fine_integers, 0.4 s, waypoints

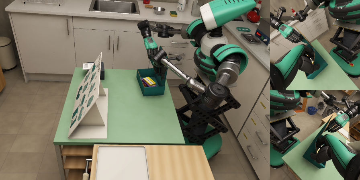R 394 -124 963, -22 1 -98, -19 98 5, 16, tips 17 31 124, 20 63 125, 4 62 124, -12 59 121, -28 61 109. L 394 105 961, -20 0 -98, 24 97 -5, 20, tips 15 -28 125, 22 -65 126, 4 -62 125, -13 -62 122, -28 -64 109. Base. Camera 814 1175 1683, -19 -78 -60, -98 17 9
39375,-12416,96279,2927,-29113,-434,1603,1704,3145,12392,2031,6283,12513,410,6212,12449,-1225,5891,12143,-2789,6091,10947,39449,10523,96091,-3689,-29165,314,2027,1479,-2825,12463,2153,-6466,12581,373,-6238,12506,-1273,-6152,12203,-2769,-6439,10910,0,0,0

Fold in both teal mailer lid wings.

39979,-12224,96282,4149,-28975,-591,0,1634,4837,11922,2029,4984,12124,410,5804,12305,-1224,5733,12143,-2789,5931,10947,40055,10322,96129,-4946,-28982,505,1468,1487,-3015,12422,2068,-6307,12549,373,-5404,12502,-1272,-5193,12152,-2767,-5642,10909,4,-16,4
